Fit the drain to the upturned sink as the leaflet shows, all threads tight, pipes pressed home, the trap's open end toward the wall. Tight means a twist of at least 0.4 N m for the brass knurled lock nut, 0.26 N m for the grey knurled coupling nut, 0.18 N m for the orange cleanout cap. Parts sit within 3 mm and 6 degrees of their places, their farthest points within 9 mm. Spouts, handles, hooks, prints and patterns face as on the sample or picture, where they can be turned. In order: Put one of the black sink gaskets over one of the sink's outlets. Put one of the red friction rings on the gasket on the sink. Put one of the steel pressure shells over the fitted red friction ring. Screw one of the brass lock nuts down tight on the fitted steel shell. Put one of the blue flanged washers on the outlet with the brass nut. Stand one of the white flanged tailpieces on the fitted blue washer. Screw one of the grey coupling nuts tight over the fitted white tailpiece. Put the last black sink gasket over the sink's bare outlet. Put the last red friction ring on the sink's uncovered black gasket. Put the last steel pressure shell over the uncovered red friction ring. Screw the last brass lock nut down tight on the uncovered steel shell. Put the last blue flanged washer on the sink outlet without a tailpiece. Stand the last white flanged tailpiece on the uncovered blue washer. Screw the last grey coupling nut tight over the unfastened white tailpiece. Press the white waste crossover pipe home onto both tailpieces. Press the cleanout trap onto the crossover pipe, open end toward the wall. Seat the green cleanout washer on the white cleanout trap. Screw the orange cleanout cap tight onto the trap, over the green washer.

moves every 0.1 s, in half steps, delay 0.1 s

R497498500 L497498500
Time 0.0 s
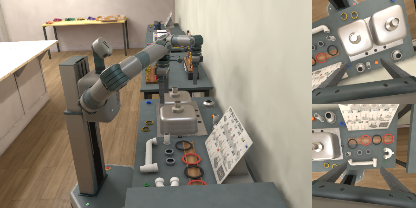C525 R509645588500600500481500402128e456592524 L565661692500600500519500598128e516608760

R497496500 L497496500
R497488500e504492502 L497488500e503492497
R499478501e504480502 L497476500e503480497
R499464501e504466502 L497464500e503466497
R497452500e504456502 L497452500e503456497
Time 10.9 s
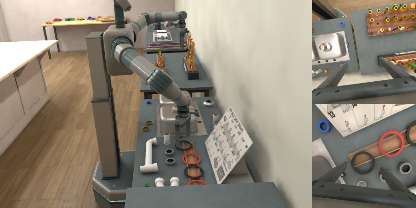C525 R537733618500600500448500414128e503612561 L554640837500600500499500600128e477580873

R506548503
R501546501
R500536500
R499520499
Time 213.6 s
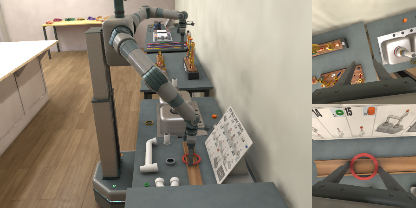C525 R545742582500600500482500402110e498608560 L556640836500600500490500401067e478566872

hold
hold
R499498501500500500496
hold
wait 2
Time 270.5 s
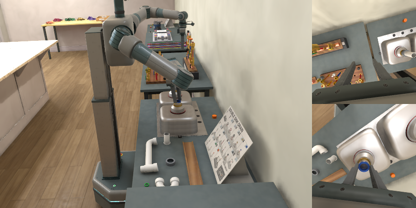C525 R534695686513599490564500577043e534626608 L555640836500600500490500401067e478566872

hold
hold
hold
R497490500
R494474500
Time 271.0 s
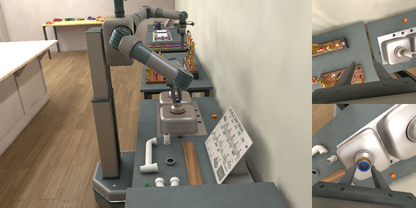C525 R534696686513599490564500577056e534626608 L556640836500600500490500401067e478566872

R493458490501500501500
R491444473503498503500
R495452442505496506500
R502474411505496509500e462454396
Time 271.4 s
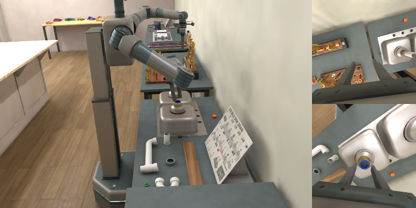C525 R533690685512599491564500577056e535624607 L556640836500600500490500401067e478566872

R503502385505496509500e437456373
R495524374505496509500e418464366
R481538370507496507500e402470370
R471544371505496506500
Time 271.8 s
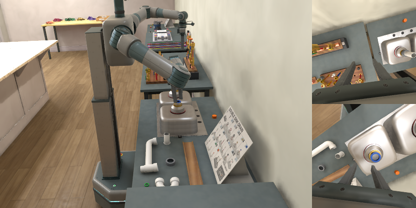C525 R534688668508600494562500579056e526617588 L556640836500600500490500401067e478565872

R463550377504496504500
R450554383504498504500
R435560394504498504500
R423564405504498504500
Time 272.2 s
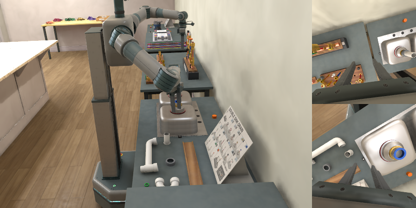C525 R528697648504600497560500580056e508613568 L555640836500600500490500401067e478566872

R418572420504496504500e410488447
R422584436504496504500
R440584455503498506500
R464572473
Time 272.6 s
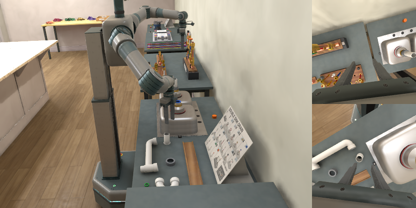C525 R516708634502600500558499581056e492611558 L555640836500600500490500401067e478566872

R484550488
hold
hold
hold
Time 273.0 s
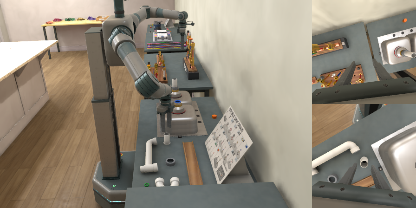C525 R511718631500600500558500581056e488614557 L556640836500600500490500401067e479566872

hold
hold
hold
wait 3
R500514500
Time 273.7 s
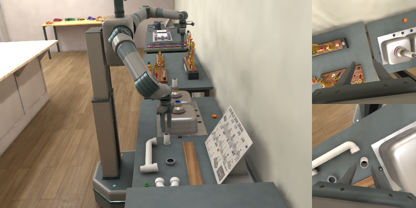C525 R511719631500600500558500581056e488614558 L556640836500600500490500401067e479566872

R500532500
R500558500
R501574499e515534522
R500572500
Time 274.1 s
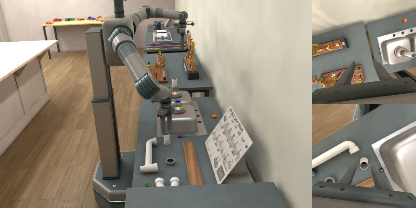C525 R512725631500600500558500581056e489617559 L555640836500600500490500401067e479566872

R500556500
R499534499
hold
R499504499
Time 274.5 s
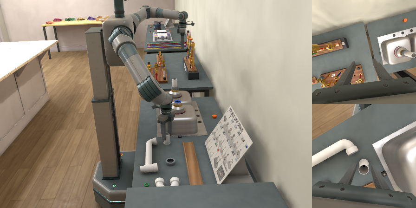C525 R512734631499600500558500581056e491622562 L556640836500600500490500401067e479566872

hold
R500498500501500499460
R500498500501500499460
R497498500500500500460
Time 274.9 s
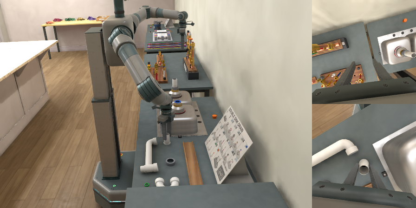C525 R512734631500600500558500581035e490622562 L555640836500600500490500401067e479566872

hold
hold
hold
R499484499
R500464500
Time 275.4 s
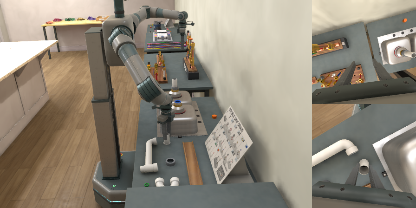C525 R512734631500600500558500581035e490622562 L555640836500600500490500401067e479566872

R503430503501498499500
R505402509500494500500
R516382520500490500500e519452488
R533374533500484500500e537452499
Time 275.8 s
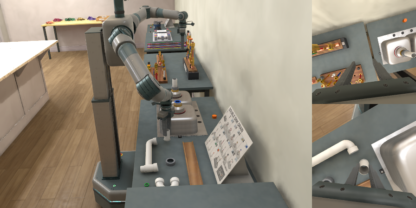C525 R512725631500600501558499582035e489618559 L556640836500600500490500401067e479566872

R550378546500482500500e558460512
R564386555500480500500e571466524
R569396567499478501500
R569402578500476500500
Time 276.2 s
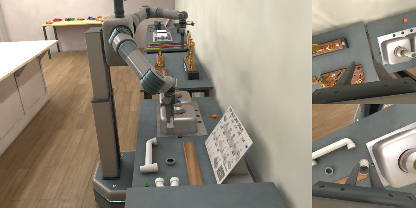C525 R519705638500600501550499587035e497611560 L555640836500600500490500401067e479566872

R557408592500474500500
R548414603500474500500
R536420611500472500500e611486591
R528426619500470500500e613484602
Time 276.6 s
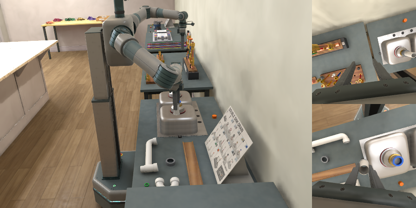C525 R530689652500600500537500593035e513608570 L556640836500600500490500401067e479566872

R515434625500466500500e609488612
R503448628500462500500e601492619
R498476616500462500500
R496508596500464500500
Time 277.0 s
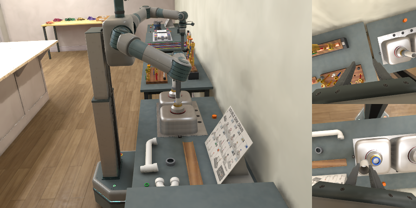C525 R534678672500600500519500598035e531606588 L556640836500600500490500401067e478566872

R496532561501474499500
R496542531
R498532510
R497518500
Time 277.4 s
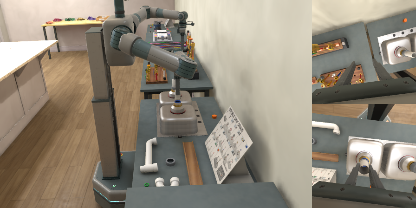C525 R534681685500600500502500600035e538610601 L556640836500600500490500401067e478566872

hold
hold
hold
hold
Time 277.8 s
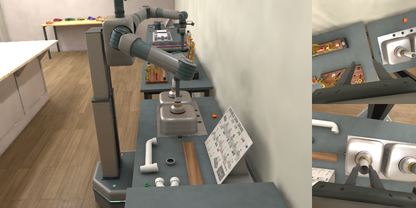C525 R533684686500600500502500600035e538611601 L555640836500600500490500401067e478566872

R499498499
hold
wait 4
R497502497
R497506497
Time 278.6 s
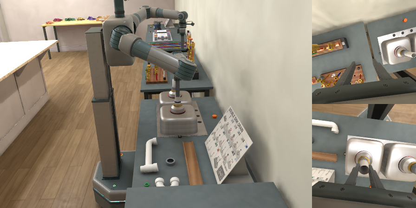C525 R534684686500600500502500600035e538611601 L556640836500600500490500401067e478566872

R497508497
R499508499
R499506499
R499502499500500500512
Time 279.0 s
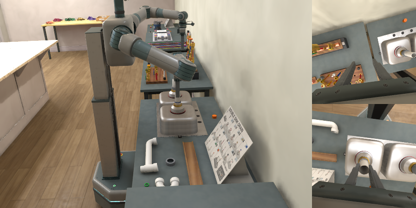C525 R534685686500600500502500600035e537612601 L555640836500600500490500401067e478566872

hold
hold
hold
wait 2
R499482499
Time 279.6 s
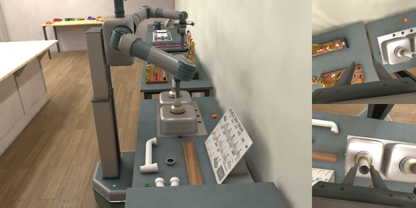C525 R534685686500600500502500600047e537612601 L555640836500600500490500401067e478566872

R497464497
R497442494500498500500
R496432490500492500528e512452492
R494442479500480500500e505452482
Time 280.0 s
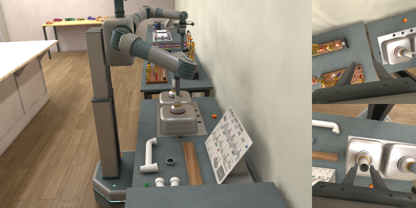C525 R534679685500600500501500600047e538610601 L556640836500600500490500401067e478566872

R493458466500466500500
R489478456500456500500
R489488447500452500500
R487496441499450501500
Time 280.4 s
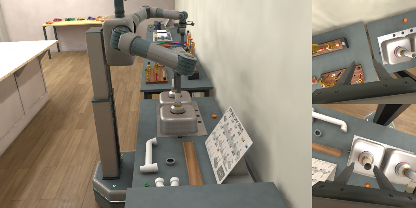C525 R533673680500600500482500598075e538603596 L555640836500600500490500401067e478566872

R487502436499450501500
R486506431500450500500
R486510429500452500500
R486512426500452500500e448482431
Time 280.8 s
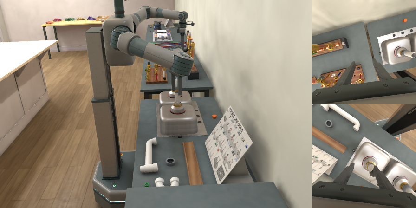C525 R531673670500600500455500589075e532600587 L556640836500600500490500401067e478566872

R486516426500450500500e446478433
R485518424500450500500
R483520423500450500500
R485522422500452500500
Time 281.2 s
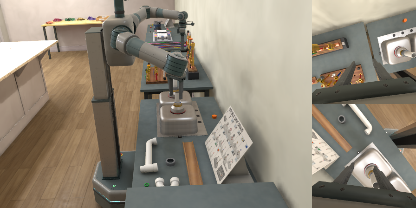C525 R529676658500600500432500573075e523597575 L555640836500600500490500401067e478566872

R485524422500452500500
R484526420500450500500
R484526420500450500500
R484528420500450500500
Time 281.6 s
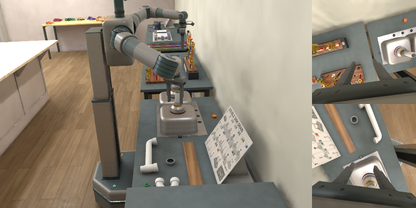C525 R527680645500600500414500551075e511595565 L555640836500600500490500401067e478566872

R484530420500450500500
R485532419500450500500
R485532419500450500500e431482463
R485534419499450499500
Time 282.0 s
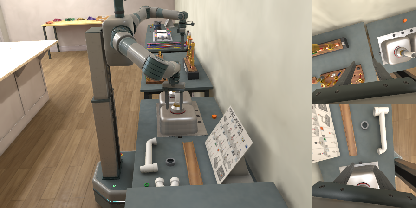C525 R524685632499600501403499525075e498593556 L555640836500600500490500401067e478566872

R485534422499450499500
R484536420499452499500
R484536420500452500500
R484538420500450500500
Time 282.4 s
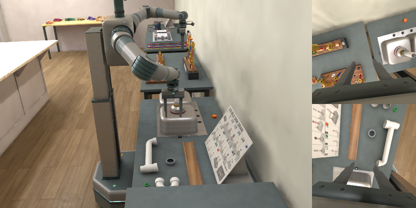C525 R522691619500600500400500497075e487590551 L555640836500600500490500401067e479565872

R485540422500450500500
R485542422500450500500
R486542423499450499500
R485544424499450499500
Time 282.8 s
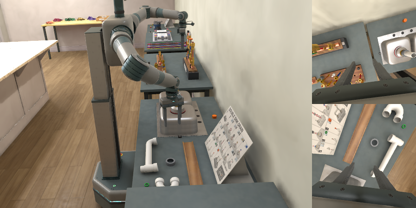C525 R520698606500600500405500469075e476589547 L555640836500600500490500401067e479565872

R485546427499450499500
R486546429500450500500
R487548430500450500500
R486552431500452500500
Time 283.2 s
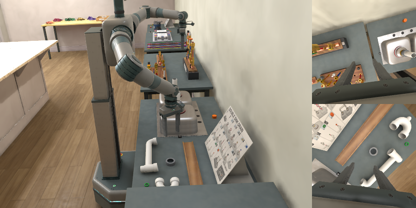C525 R518706594500600500418500443075e470588545 L555640836500600500490500401067e479565872

R487554433499452499500
R487556439499450499500
R488560443497450500500
R491566451500452500500e525516507
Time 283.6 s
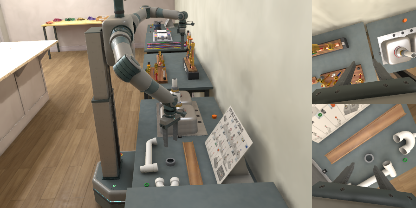C525 R516716583500600500437500422075e468589545 L555640836500600500490500401067e479565872

R493572460500458500500e536520510
R494568473500470500500
R495558486
R496538493
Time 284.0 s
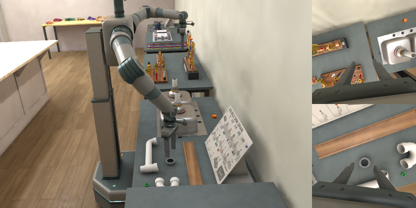C525 R515727577500600500456500410075e472592546 L556640836500600500490500401067e479565872

hold
hold
hold
R499498501
hold
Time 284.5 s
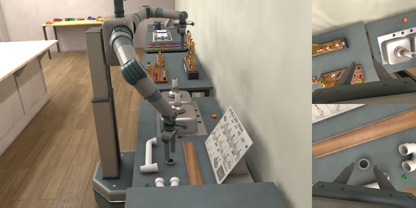C525 R515731576500600500457500410075e475594547 L555640836500600500490500401067e479565872

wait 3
R499498501
hold
hold
R499500501
hold
hold
R499498501
hold
hold
R497510500
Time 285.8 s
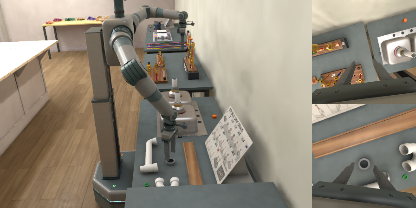C525 R515731577500600500457500410075e475594547 L555640836500600500490500401067e479565872

R497524500
R497546500
R499558499
R497556500
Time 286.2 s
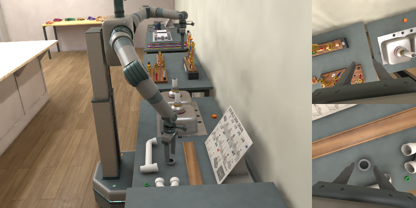C525 R515736577500600500457500410075e477596548 L555640836500600500490500401067e479565872

R497544500
R497524500
hold
hold
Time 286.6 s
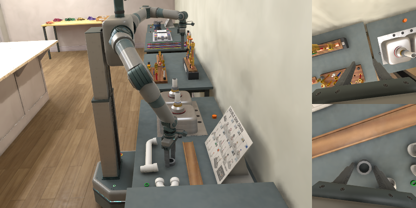C525 R514743577499600500457500410075e481601551 L556640836500600500490500401067e479565872

hold
R500500500499500499460
R500500500500500500460
R499500501500500500460
hold
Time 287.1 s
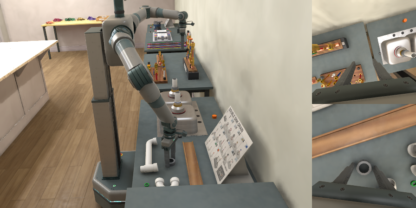C525 R515743576500600500457500410075e481602551 L555640836500600500490500401067e479565872

hold
R497498500500500500490
R497498500500500500490
R500498500500500500490
R500498500
hold
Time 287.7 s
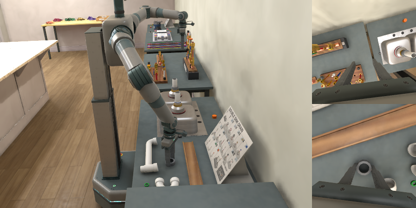C525 R515743577500600500457500410055e481602551 L555640836500600500490500401067e479565872

hold
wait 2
R497484500
R499464501
R501434510500494500500
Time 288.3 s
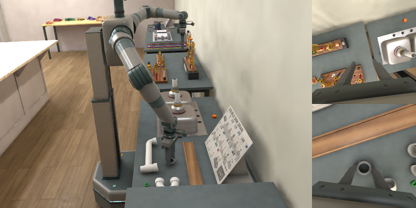C525 R515743577499600500457500410055e481601551 L556640836500600500490500401067e479565872

R502412523500484500500
R505400541500472500500
R509400560500462500500
R511404574500454500500
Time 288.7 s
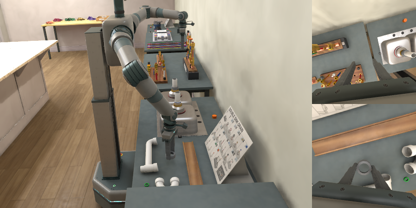C525 R515730579500600500464500407055e475595548 L555640836500600500490500401067e479565872

R512408587500452500500
R513412594500452500500
R516416600500452500500
R517420604501450501500
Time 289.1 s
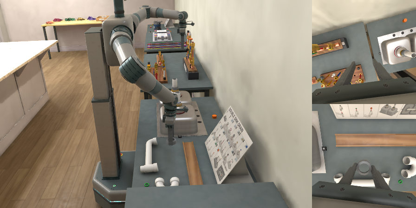C525 R517715593500600499489499401055e474591547 L556640836500600500490500401067e479565872

R517422607501450501500
R518424608501452501500
R517428610500452500500
R518430611500452500500
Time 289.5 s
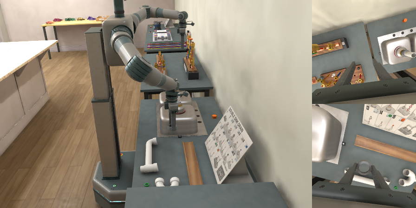C525 R521702610500600499518499402055e482590549 L555640836500600500490500401067e479565872

R515434611500452500500e600494541
R518434611500452500500
R517438613500452500500
R518440611500450500500
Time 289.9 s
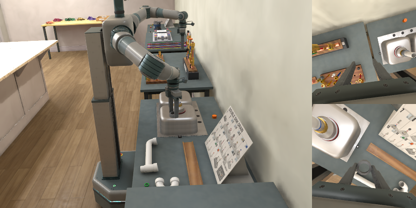C525 R524691629500600499544499410055e497590555 L555640836500600500490500401067e479565872

R517444613501452501500
R517446610501452501500
R517448610503452500500e607478592
R517452607500452500500
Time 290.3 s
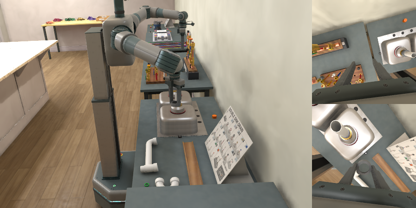C525 R527681647500600499567499426055e516589567 L556640836500600500490500401067e479566872

R515456605501450499500e598464600
R516462603500450500500e592462606
R514468598500452500500e581466602
R515474593500452500500e569472599
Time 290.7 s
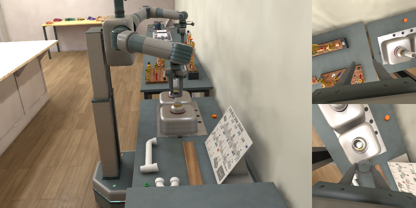C525 R530674665500600499585499448055e533584584 L556640836500600500490500401067e478566872

R512482587503452500500e556482593
R511494577503452500500
R509510565503456500500
R507526543501468499500
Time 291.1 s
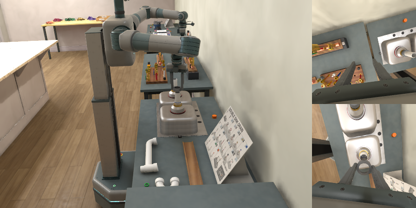C525 R533671680500600500596500473055e543580599 L556640836500600500490500401067e478566872

R502534523
R500528508
hold
hold
